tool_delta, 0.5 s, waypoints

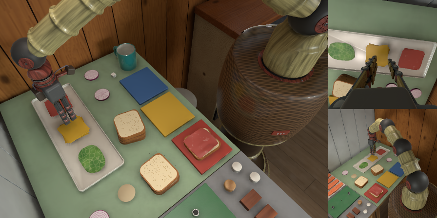R -356 680 480, 0 100 0, -73 0 69, 36. Base. Camera 759, 0 80 59, 100 0 0

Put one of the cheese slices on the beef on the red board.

R504501547500501502500 B500500500
